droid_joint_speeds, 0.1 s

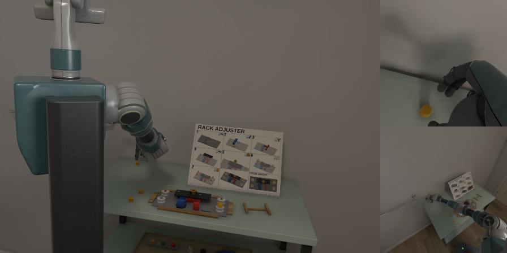R joints 41 31 -15 52 13 -56 55, 700 -447 913, 21 14 -97, 61 -80 2, 45, tips 15 17 125, 24 77 125, 7 77 125, -10 40 66, -21 39 60. Torso joints 814. Base. Camera -828 109 1478, 85 -47 -23, -47 -88 7

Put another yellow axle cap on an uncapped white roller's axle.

[0.06, -0.12, -0.04, -0.30, -0.09, 0.23, 0.03, 0.60, -0.001, 0.051, 0.000, 0.000, -0.051, 0.000, 0.000, -0.040, 0.000, 0.000, 0.000, 0.000, 0.000, 0.000, 0.000, -0.001, 0.000, 0.000, 0.00]
